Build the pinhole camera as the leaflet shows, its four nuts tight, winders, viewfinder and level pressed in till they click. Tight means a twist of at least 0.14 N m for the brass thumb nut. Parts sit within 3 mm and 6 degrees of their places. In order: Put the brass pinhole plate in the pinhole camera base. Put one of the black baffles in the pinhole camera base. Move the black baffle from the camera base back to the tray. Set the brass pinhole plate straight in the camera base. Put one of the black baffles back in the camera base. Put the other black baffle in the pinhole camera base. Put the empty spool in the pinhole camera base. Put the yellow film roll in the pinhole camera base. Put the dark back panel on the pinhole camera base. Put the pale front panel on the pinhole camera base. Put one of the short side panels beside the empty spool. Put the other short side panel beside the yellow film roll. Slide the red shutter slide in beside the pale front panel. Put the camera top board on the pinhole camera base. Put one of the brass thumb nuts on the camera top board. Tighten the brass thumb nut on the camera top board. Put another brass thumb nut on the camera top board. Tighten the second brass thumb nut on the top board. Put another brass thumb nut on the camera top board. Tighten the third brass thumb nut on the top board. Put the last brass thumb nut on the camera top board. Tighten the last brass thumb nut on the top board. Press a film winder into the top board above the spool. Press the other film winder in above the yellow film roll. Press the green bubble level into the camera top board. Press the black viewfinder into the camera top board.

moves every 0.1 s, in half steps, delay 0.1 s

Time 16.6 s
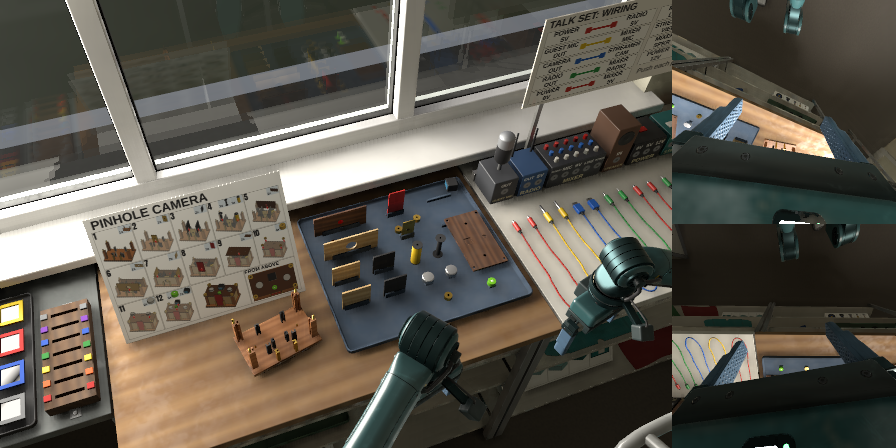C551 R609748384501600499416500446110e675726393 L527730342499600501416500446110e492710285

hold
R500498500 L500498500
R500490500e500490500 L500490500e500490500
R500480500e500480500 L500480500e500480500
R500470500e500470500 L500470500e500470500
R500464500e500464500 L500464500e500464500
R500454500e498458501 L500454500e501458502
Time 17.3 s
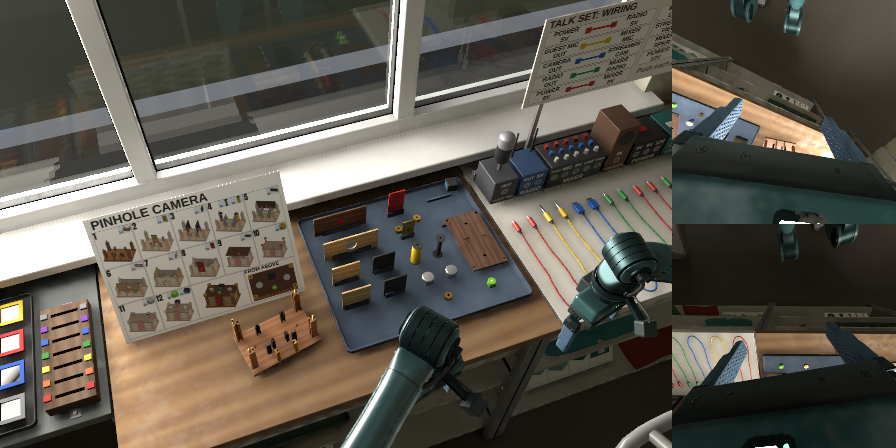C551 R609743384501600499416500446110e675722393 L527726342499600501416500445110e493706285

R500448500e497452499 L500446500e503452501
R500450500e497454499 L500450500e503452501
R500456500e500458500 L500456500e500458500
R500458500e500458500 L500460500e500458500
R500458500e500458500 L500458500e500458500
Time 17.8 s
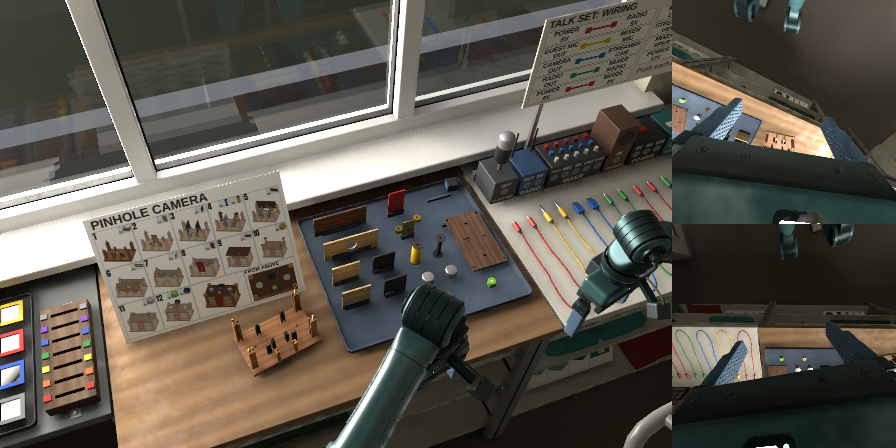C551 R609731384501600499416500446110e674710393 L527713342499600501416500446110e493694285

R500460500e500460500 L500460500e500460500
R500462500e500460500 L500462500e500462500
R500464500e500462500 L500464500e500462500
R500462500e500462500 L500462500e500462500
R500464500e500462500 L500462500e500462500
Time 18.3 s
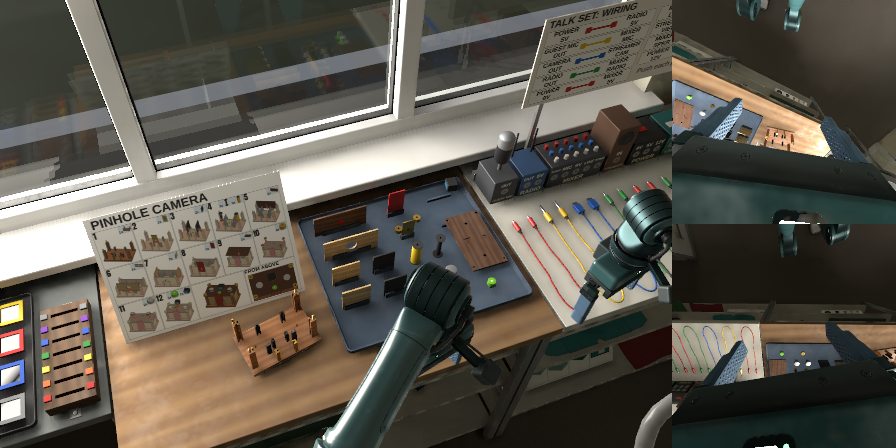C551 R609720384501600499416500446110e674699393 L527703342499600501416500446110e493683285

R500462500e500462500 L500462500e500462500
R500462500e500462500 L500464500e500462500
R500460500e500460500 L500460500e500460500
R500460500e500460500 L500460500e500460500
R500460500e500460500 L500460500e500460500
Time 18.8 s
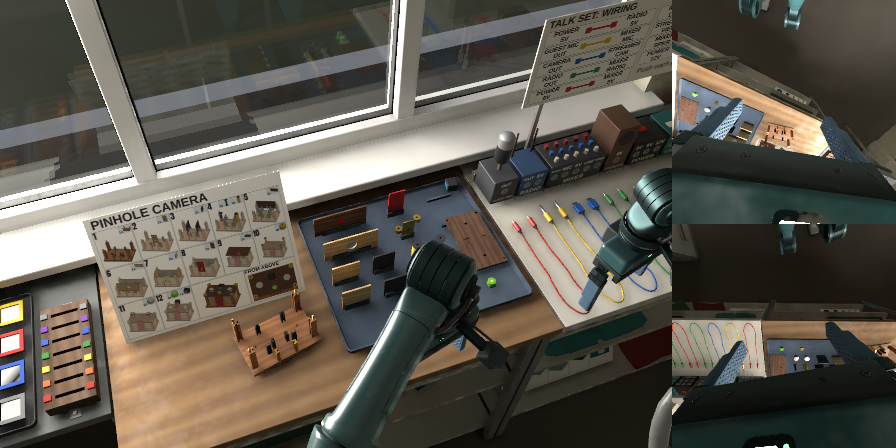C551 R609708384501600499416500446110e674687393 L527691342499600501416500445110e493671285

R500460500e500460500 L500460500e500460500
R500460500e500460500 L500460500e500460500
R500460500e500460500 L500462500e500460500
R500462500e500460500 L500462500e500460500
R500462500e500460500 L500462500e500460500
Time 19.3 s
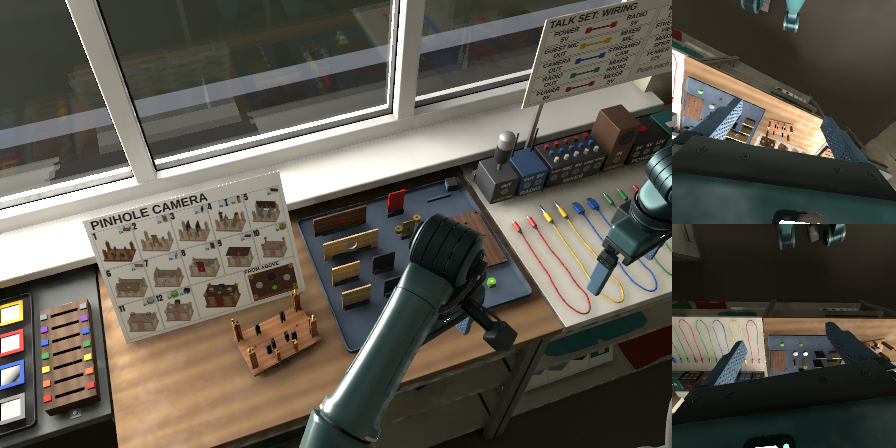C551 R609699384501600499416500446110e674678393 L527682342499600501416500445110e493662285

R500460500e500460500 L500460500e500460500
R500460500e500460500 L500460500e500460500
R500466500e500462500 L500464500e498462501
R500474500e504466500 L500474500e495466498
R500482500e503476501 L500484500e496478497
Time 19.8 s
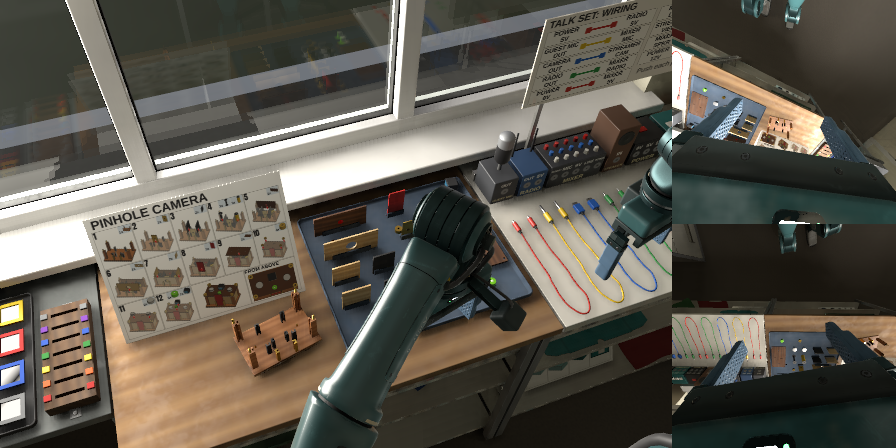C551 R609688384501600499416500446110e674668393 L527671342499600501416500446110e493651285

L500494500
hold
hold
hold
hold
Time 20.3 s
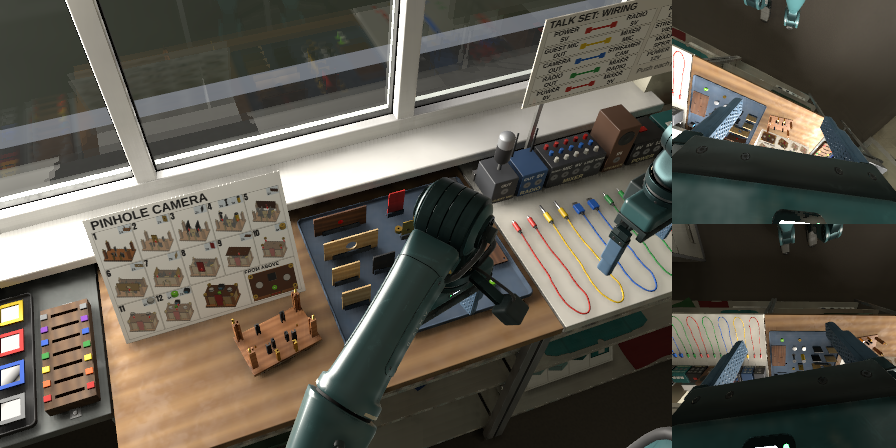C551 R609686384501600499416500446110e675665393 L527669342499600501416500445110e492649285

L500498500 B502500503
B507498511
B514497523
B522495536
B530494547
B537493557
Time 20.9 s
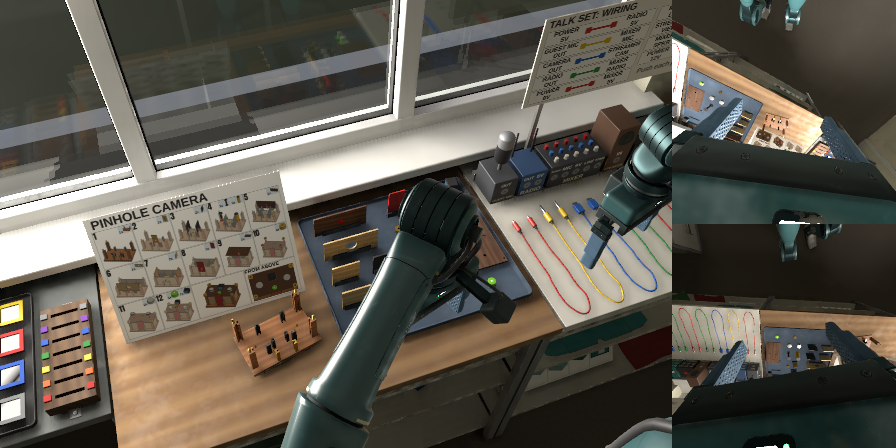C551 R601686388500600499419500441110e666665402 L522669342499600501420500440110e490648283

B541493564
B544492570
B547492575
B549492578
B550492578
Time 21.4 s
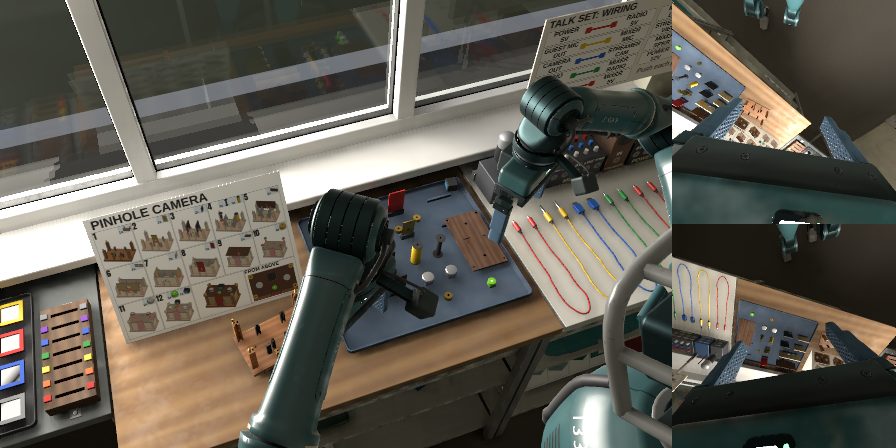C551 R565686403501600499436500423110e624665432 L499669339499600501437500423110e483648274

B549492577
B545492572
B541492566
B536493558
B531494549
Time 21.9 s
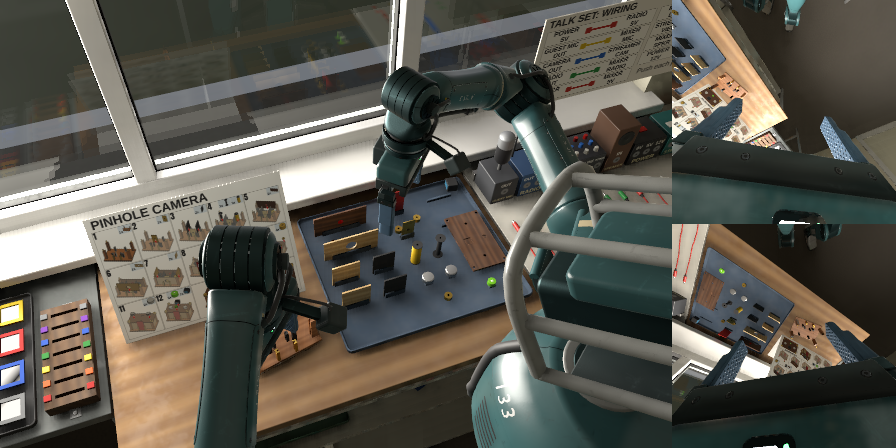C551 R521686409501600500459500409110e571665452 L476669329499600500460500408110e478648262

B524495538
B517497527
B509498514
hold
hold
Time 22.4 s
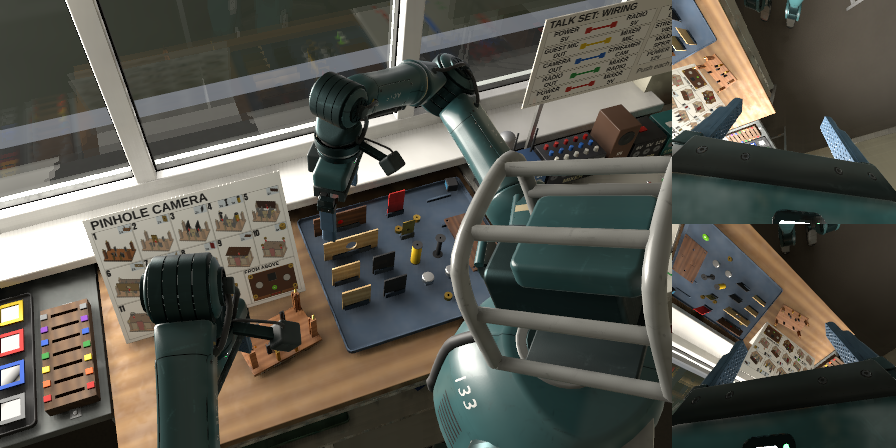C551 R500686407501600500471500404110e544665457 L466669322499600500472500404110e477648256

hold
hold
hold
hold
hold
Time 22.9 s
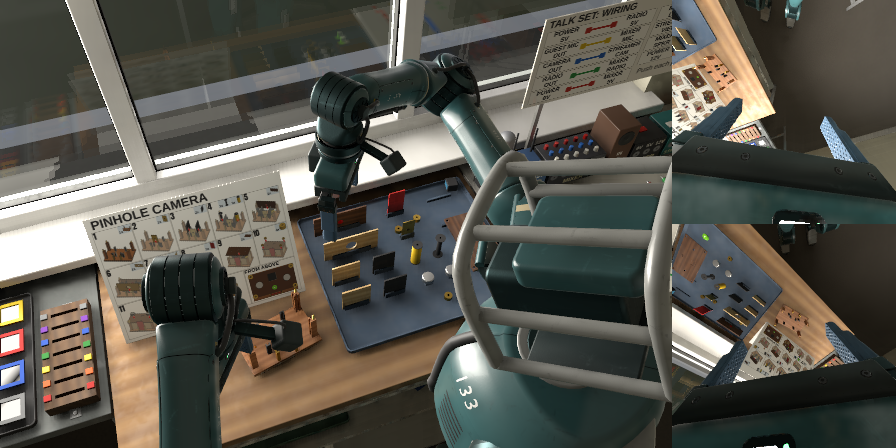C551 R501686407501600500471500404110e545665457 L466669322499600500472500404110e477648256

R502506510500508500500e516496506
R504516522500518500460e532494512
R507528534500526500460e548496517
R509538542500532500460e551506520
R510544546500536500460
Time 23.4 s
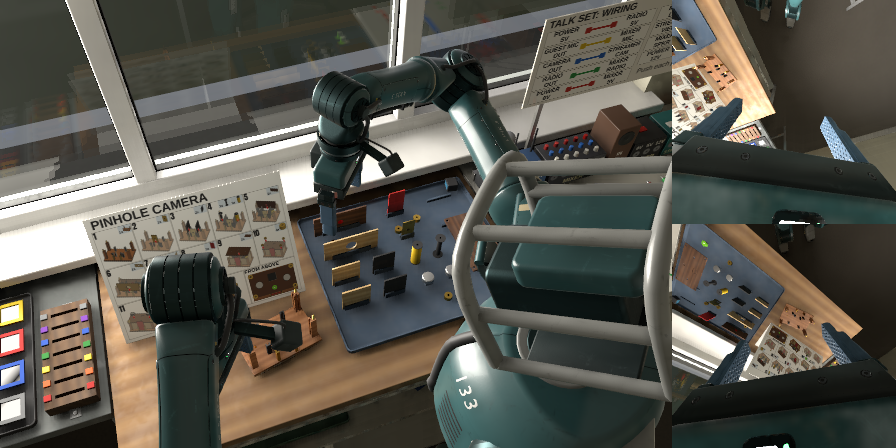C551 R502690411501600500461500408096e550664459 L466669322499600500472500404110e477648256

R511548548500538500460
R511548548500538500460
R511548548500538500460
R513548547501538502462
R512548545501538502500
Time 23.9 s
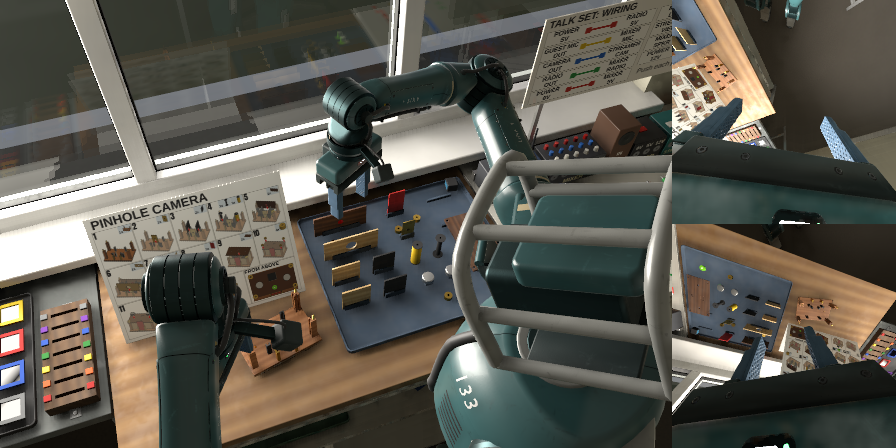C551 R505704425501600499429500430046e565673464 L466669322499600500472500404110e477648256

R512550545500538500500
R515550546500536500500
R515550546500536500500
R515550546500538500500
R517550545500538500500
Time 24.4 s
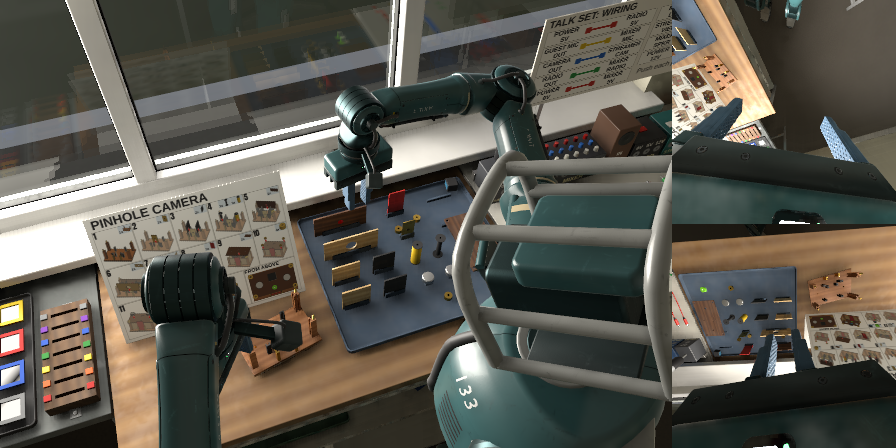C551 R509716436501600499411500455022e575678465 L466669322499600500472500404110e477648256

R518550543501538502500
R518550543501538502500
R519550542500538500500
R520552543500536500500
R520552543500536500500
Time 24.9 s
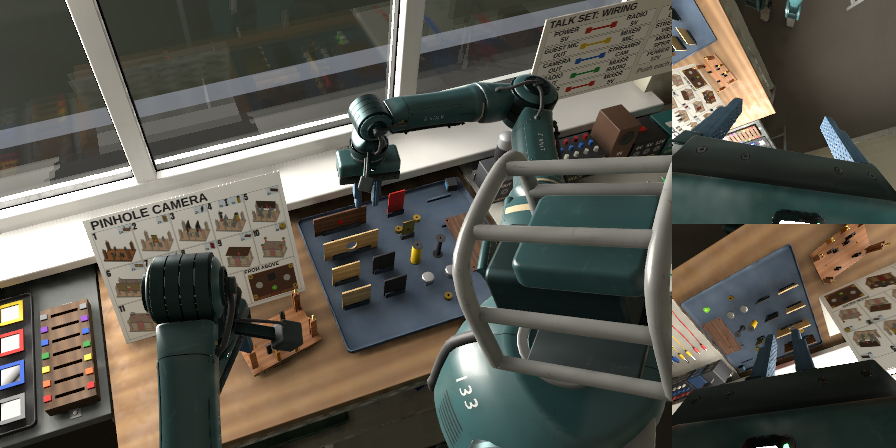C551 R514729447500600499401500489022e586682465 L466669322499600500472500404110e477648256

R521550541500538500500
R523550540500538500500
R524552542501536502500
R526552541501538502500
R526552541500538500500
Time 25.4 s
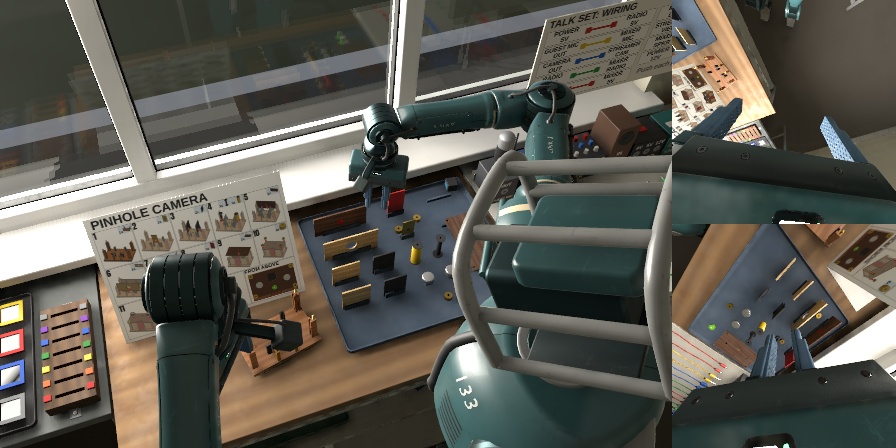C551 R521745459500600500404500527022e596685463 L466669322499600500472500404110e477648256

R527552538500538500500
R527552538500538500500
R529552537500538500500
R529552537500536500500
R530554537500536500500
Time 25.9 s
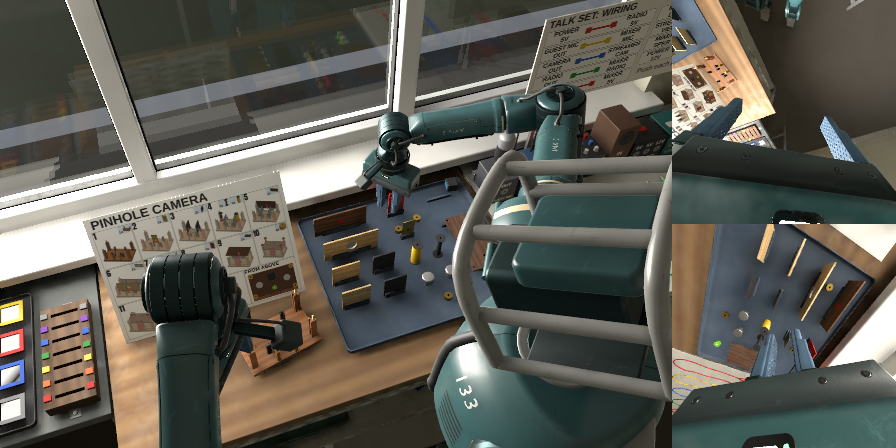C551 R527757469500600499417500556022e599685461 L466669322499600500472500404110e477648256

R531554538501538502500
R531554538501538502500
R530552537500538500500
R530554537500538500500
R530554535500536500500
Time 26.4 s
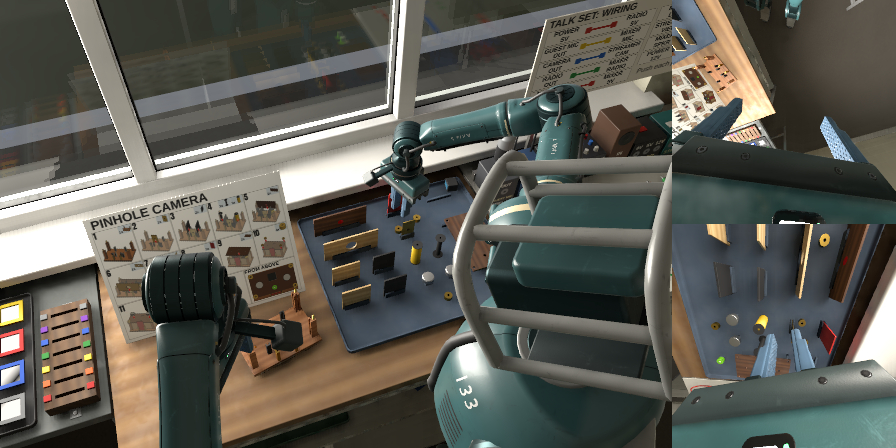C551 R536772478500600500442500581022e601685461 L466669322499600500472500404110e477648256

R530552532500534500500
R523544527502526499500
R515532517500518500500
R509518509500510500500
hold
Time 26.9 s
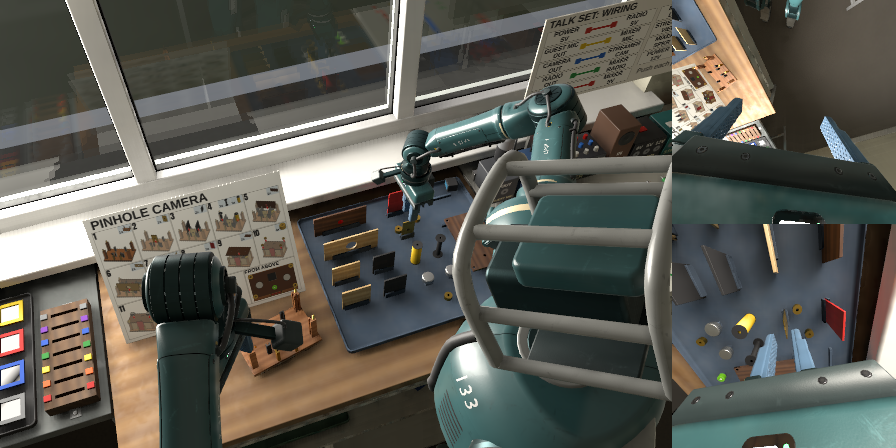C551 R542784486500600500466500594022e598686462 L466669322499600500472500404110e477648256

hold
hold
hold
R496512500
R494526501
R496534500
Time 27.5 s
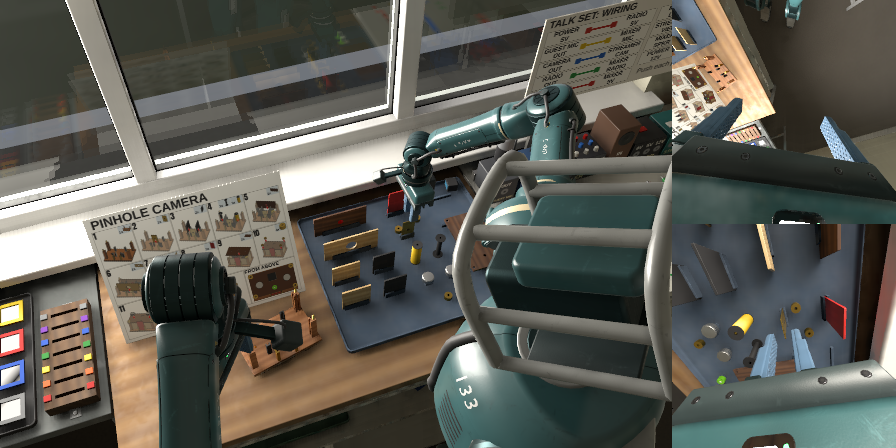C551 R542787486500600500468500595022e596686463 L466669322499600500472500404110e477648256

R500534500
R500530500
R500526500
R500516500
hold
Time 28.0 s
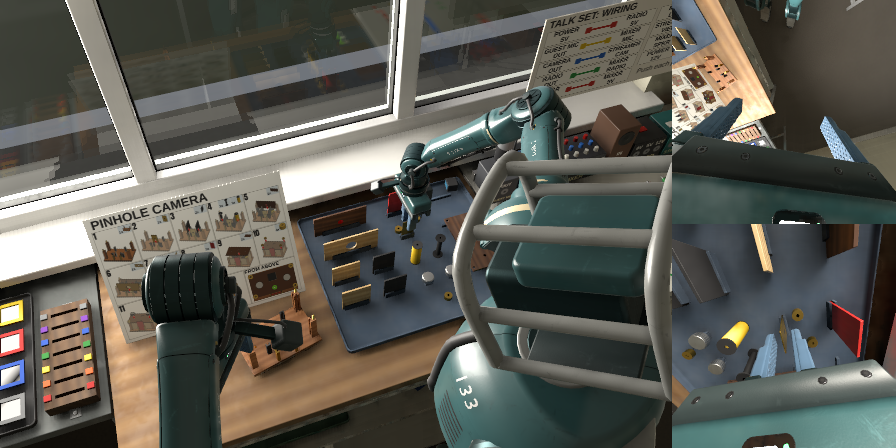C551 R542794487500600500468500595022e591688464 L466669322499600500472500404110e477648256

hold
R500498500501500502478
hold
hold
hold
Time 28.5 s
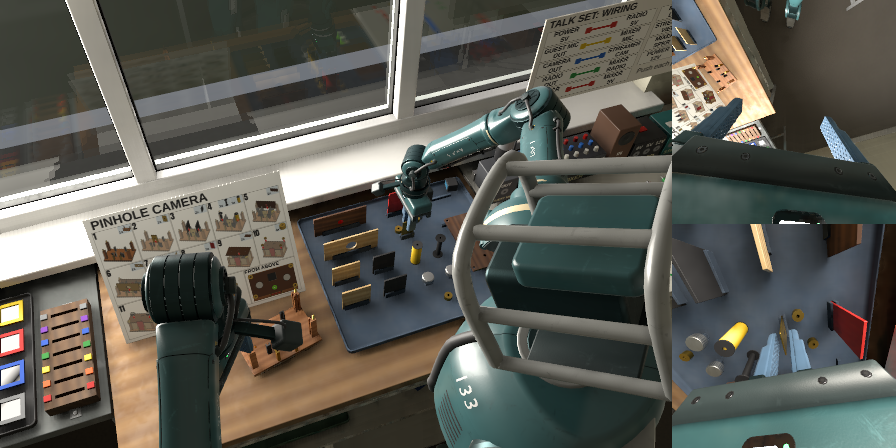C551 R542795487499600500468500595011e591688464 L466669322499600500472500404110e477648256

hold
hold
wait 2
R500478500
R496454497
R480440481
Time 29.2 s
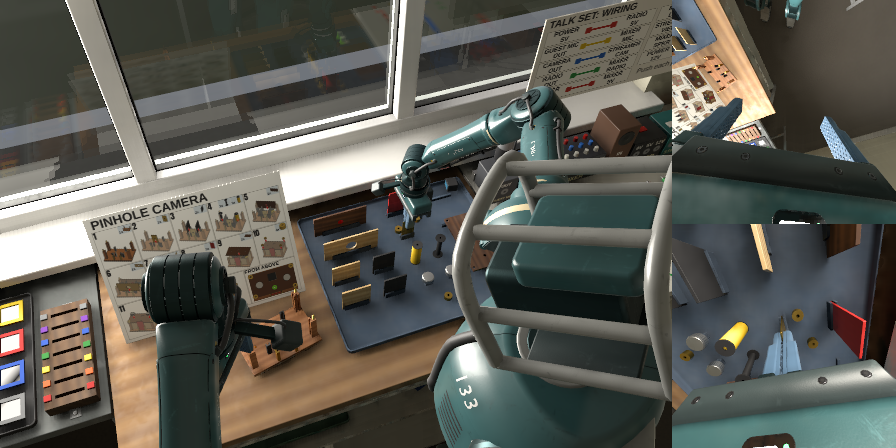C551 R542793486499600500468500595001e592688463 L466669322499600500472500404110e477648256

R459438460499498498500
R441446439499494498500
R429456427500494500500
R423468421500494500500
R420474418498494501500
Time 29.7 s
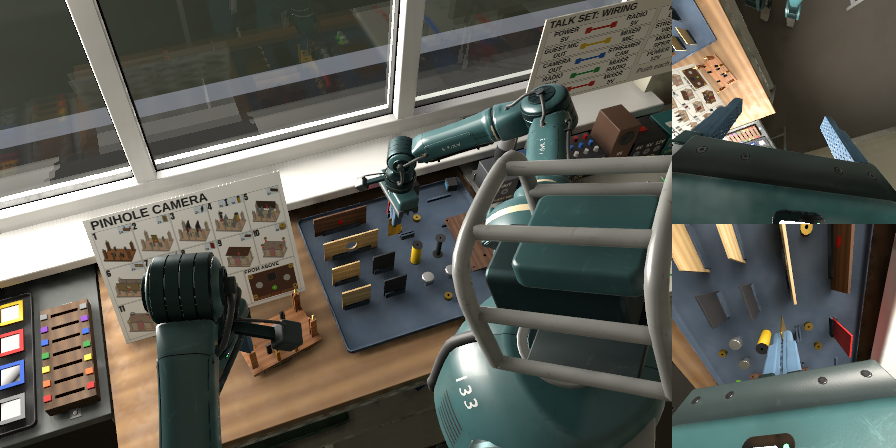C551 R528778473500600500465500594001e592687464 L466669322499600500472500404110e477648256

R420480418498494501500
R420484418500494500500
R419488416500492500500e414508505
R420490418498492501500
R420492418498494501500
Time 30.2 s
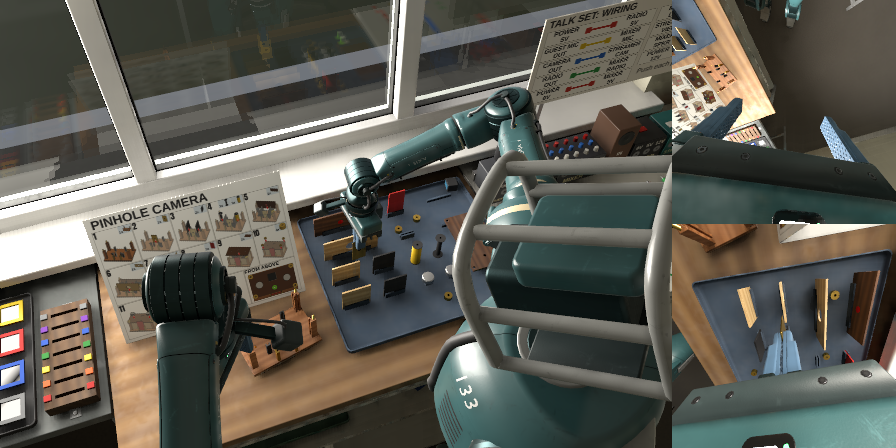C551 R509774453500600500459500591001e576689465 L466669322499600500472500404110e477648256

R422496417500494500500
R420498418500492500500
R420500418498494501500
R422506417498494501500
R420510418501492502500e399512454
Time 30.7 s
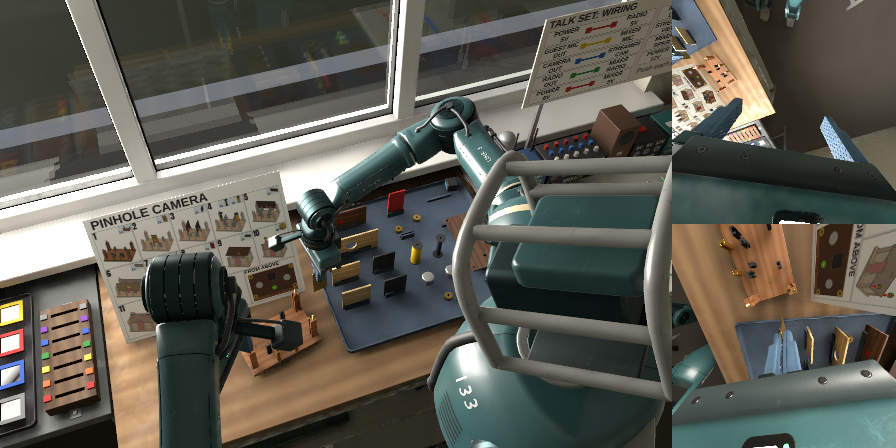C551 R487773432500600499454501589001e551693461 L466669322499600500472500404110e477648256

R423518421501494502500
R429524429498494501500
R452532450498496501500
R477534475
R492522493
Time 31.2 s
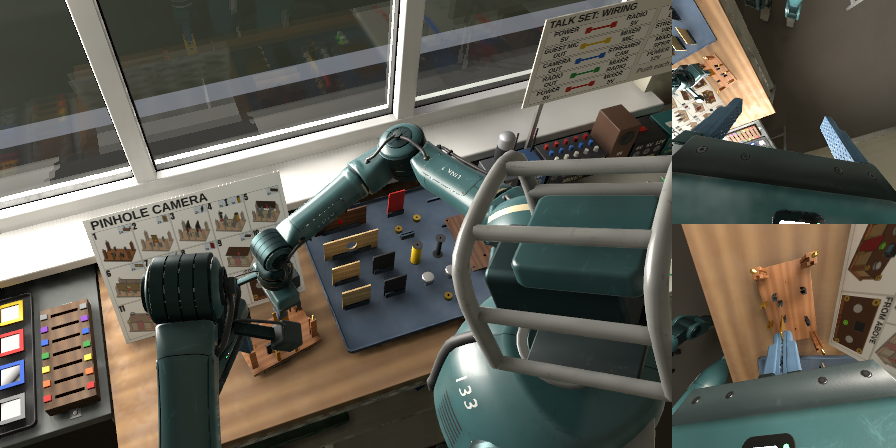C551 R468778413500600499449501586001e529698449 L466669322499600500472500404110e477648256

hold
R500500500
hold
hold
R498504501
R496506500501500497500
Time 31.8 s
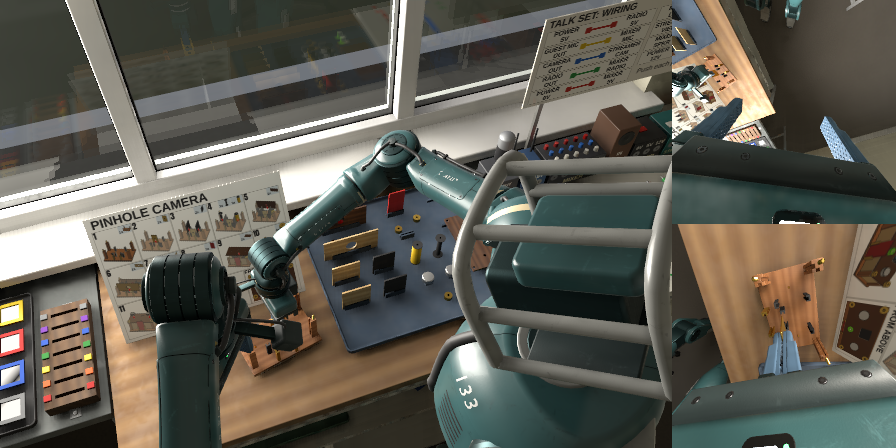C551 R467781412499600499449501586001e528699448 L466669322499600500472500404110e477648256

R495508498
R495510498
R498512501
R500510500
R502510499
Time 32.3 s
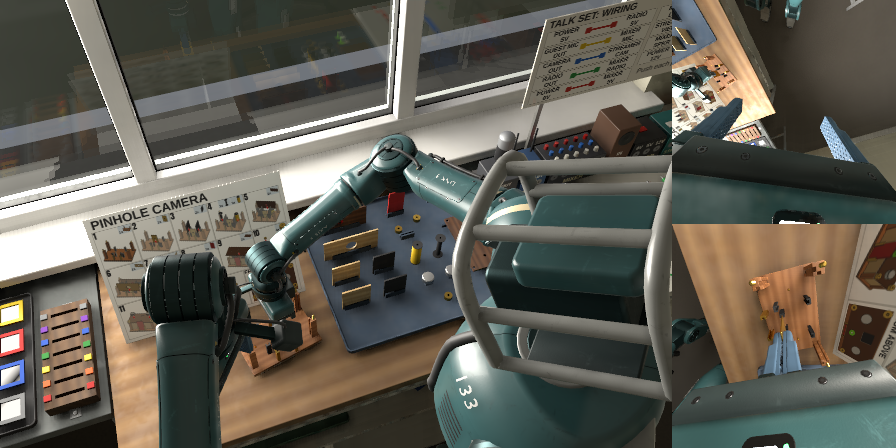C551 R466784412501600499449501586001e526701446 L466669322499600500472500404110e477648256

R500510500
hold
R500500500
hold
hold
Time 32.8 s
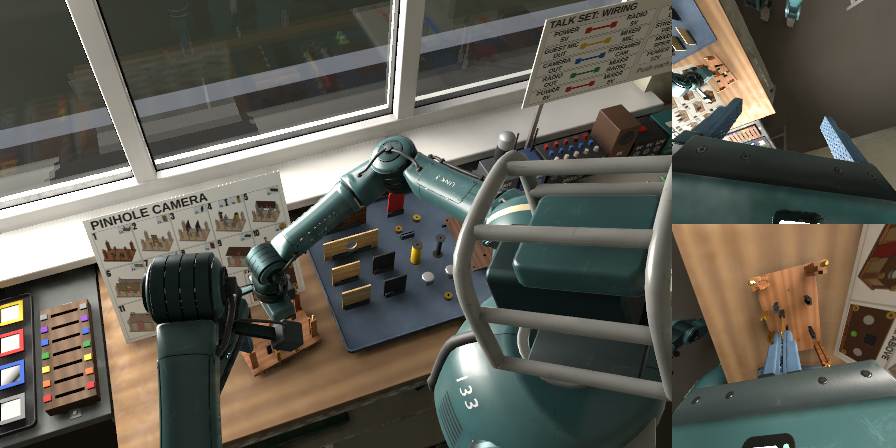C551 R466785412501600499449501586001e526701446 L466669322499600500472500404110e477648256

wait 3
R500512500
R502524499
R502536499
R502548499
R500548500
R503542501499500498515
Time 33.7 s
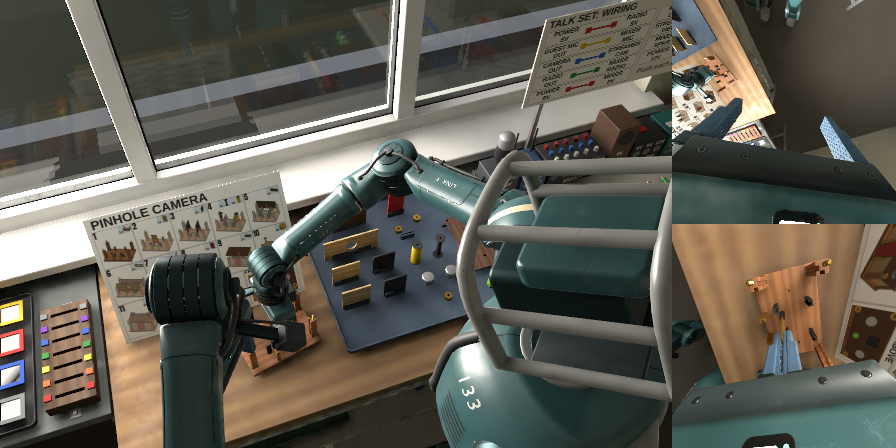C551 R466788412500600499449501586002e526703445 L467669321499600500472500404110e477648256

R503536501499500498507
hold
hold
hold
hold
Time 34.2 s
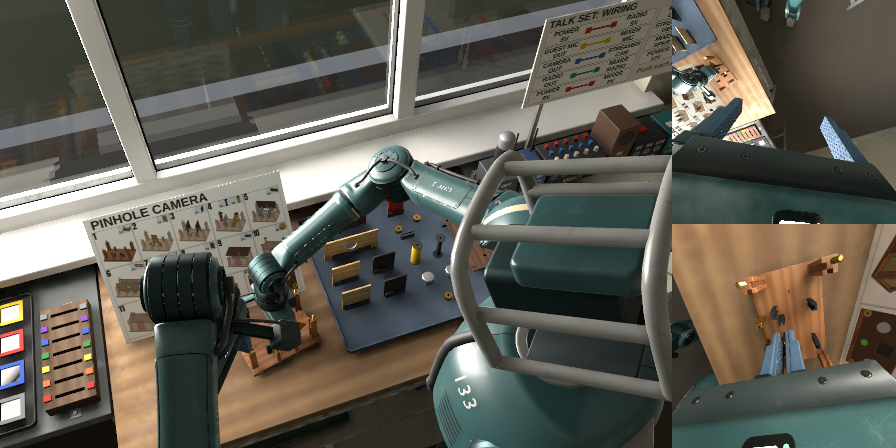C551 R466793412501600499449501586007e525705444 L466669322499600500472500404110e477648256

hold
hold
hold
hold
hold
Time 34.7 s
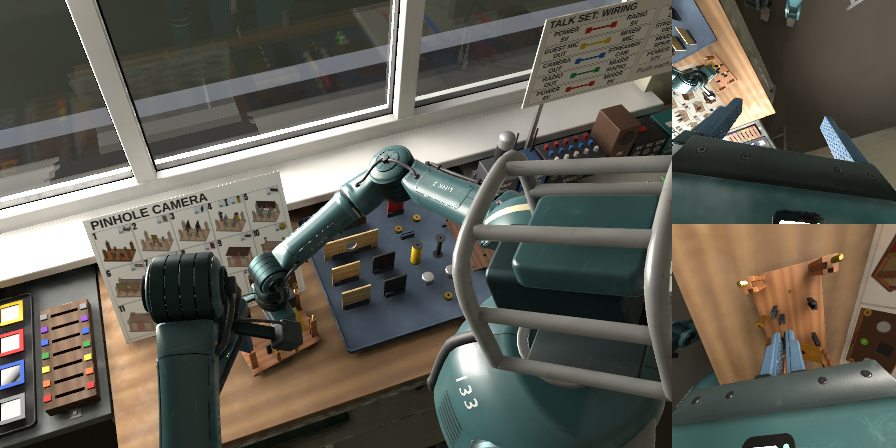C551 R466793412501600499449501586007e525705444 L466669322499600500472500404110e477648256

R500480500
R503460501
R516452515500502500500
R536458530500504500517
R556468549500506500500
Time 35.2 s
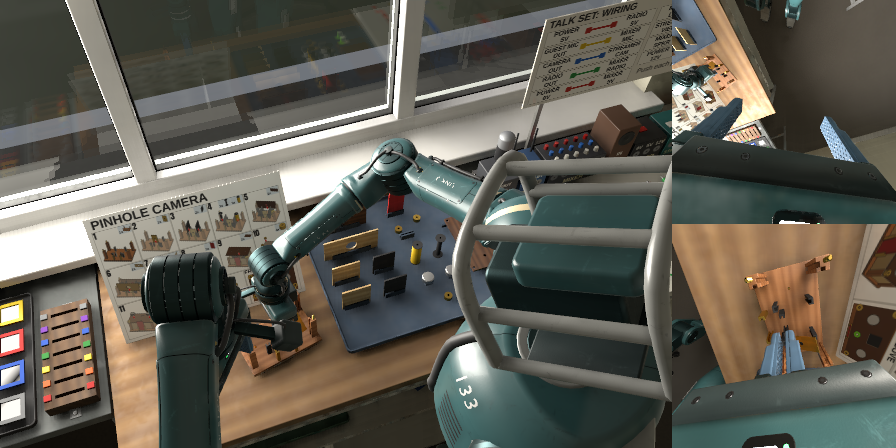C551 R468786413501600499450501586007e528702447 L466669322499600500472500404110e477648256

R572478564500506500500
R581488570500508500500
R581494568502508499500
R581500568501508497500
R581502570499508498500
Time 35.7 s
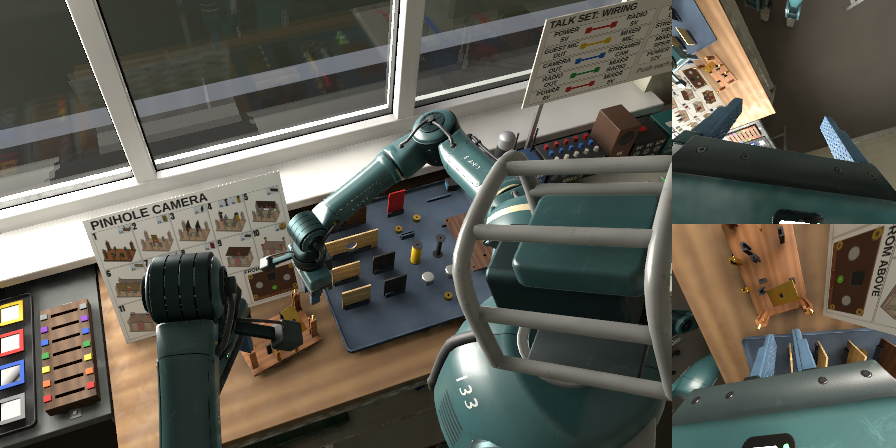C551 R487780428500600500455500589024e548696460 L466669322499600500472500404110e477648256

R582504572500508500500
R582506572500508500500
R579510569500508500500
R579512569500508500500
R579514569502506499500
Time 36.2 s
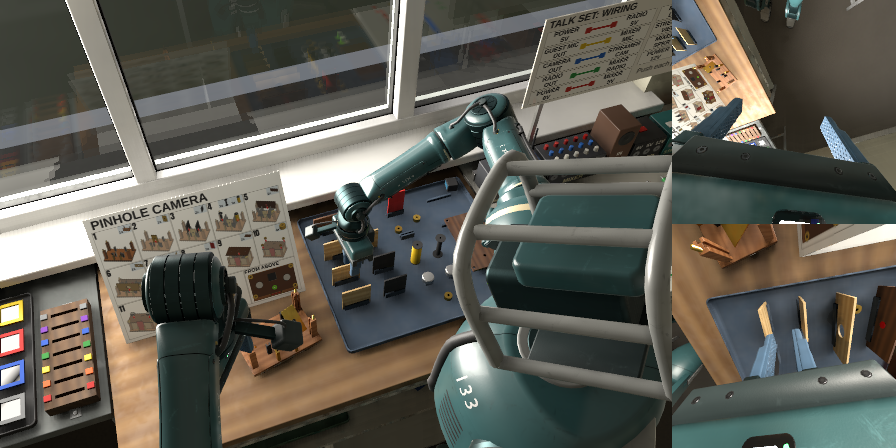C551 R508781447500600499462500593024e572692465 L466669322499600500472500404110e477648256

R574514563502506499500
R556516549500506500500
R538516533500504500500
R518510516
hold
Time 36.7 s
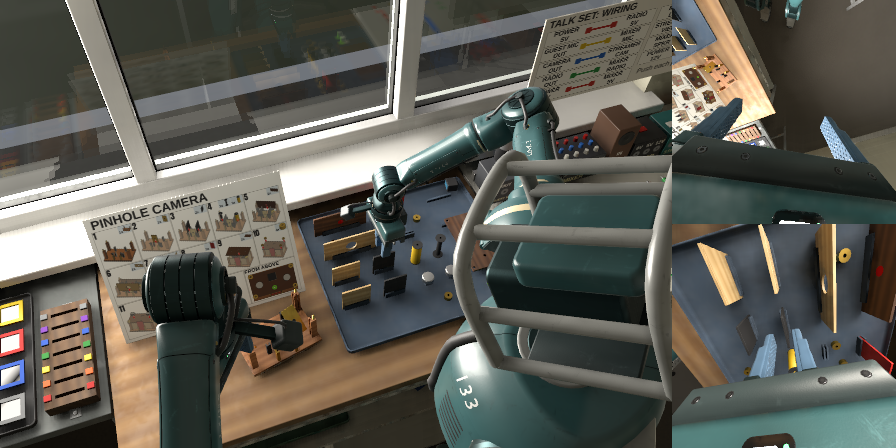C551 R525785461500600500467500594024e587689464 L466669322499600500472500404110e477648256

hold
hold
hold
R499512498500502500500
R499524498
R499532498
